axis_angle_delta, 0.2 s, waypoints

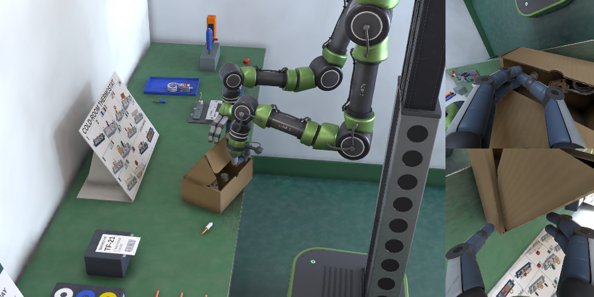R 525 41 925, 17 62 -76, 20 74 64, 86, tips 0 -52 146, 12 51 147, -12 51 146. L 432 128 923, -2 -52 -86, 32 81 -50, 0, tips 0 4 144, 12 -5 146, -12 -4 146. Base. Camera 170 1815 2068, 16 -82 -54, -98 -19 0

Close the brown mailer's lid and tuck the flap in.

right position: -1.0 0.3 -0.4; rotation: -0.06 0.10 0.99 0.5; gripper: 8.5; thumb: 0.0 0.0 0.0; index: 0.0 -0.2 0.0; middle: 0.0 0.0 0.0
left position: 0.3 -0.1 0.3; rotation: -0.31 -0.95 0.00 3.1; gripper: 0.1; thumb: 0.0 -0.2 0.0; index: 0.0 0.2 -0.1; middle: 0.0 0.1 0.0
base: 0.0 0.0 0.0
